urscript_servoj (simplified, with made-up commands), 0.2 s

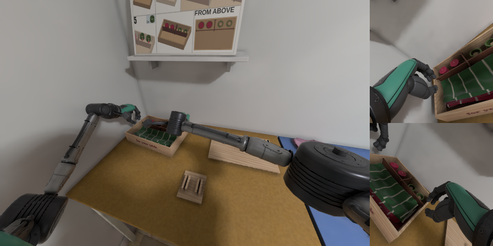R joints 87 -2 -87 73 24 -67 75, 608 182 118, 31 8 -95, 93 20 32, 16, tips 15 31 124, 23 62 125, 6 62 125, -10 40 66, -22 39 60. L joints 35 40 3 88 43 -60 -11, 643 436 117, 32 5 -95, -95 10 -31, 16, tips 15 -32 124, 23 -62 126, 6 -63 126, -10 -40 66, -21 -39 59. Torso joints 207. Base. Head 14 26. Camera 165 23 491, 78 22 -58, 24 -97 -4
right: servoj([1.5142, -0.0406, -1.5123, 1.2765, 0.4210, -1.1718, 1.3008])
right: rq_move(212)
right: set_thumb([0.015, 0.031, 0.124])
right: set_index([0.023, 0.062, 0.125])
right: set_middle([0.006, 0.062, 0.125])
right: set_ring([-0.010, 0.040, 0.066])
right: set_little([-0.022, 0.039, 0.060])
left: servoj([0.6036, 0.6936, 0.0605, 1.5356, 0.7507, -1.0517, -0.1961])
left: rq_move(213)
left: set_thumb([0.015, -0.032, 0.124])
left: set_index([0.023, -0.062, 0.126])
left: set_middle([0.006, -0.063, 0.126])
left: set_ring([-0.010, -0.040, 0.066])
left: set_little([-0.021, -0.039, 0.059])
set_torso([0.207])
set_base([0.000, 0.000, 0.0000])
set_head([0.2452, 0.4581])

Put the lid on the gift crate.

right: servoj([1.5206, 0.0935, -1.4944, 1.4714, 0.4372, -1.2391, 1.3041])
right: rq_move(211)
right: set_middle([0.006, 0.063, 0.125])
right: set_little([-0.021, 0.039, 0.060])
left: servoj([0.5447, 0.7200, 0.1138, 1.6268, 0.7710, -1.1017, -0.1699])
left: set_thumb([0.015, -0.031, 0.124])
left: set_index([0.024, -0.063, 0.125])
set_base([0.000, 0.000, 0.0001])
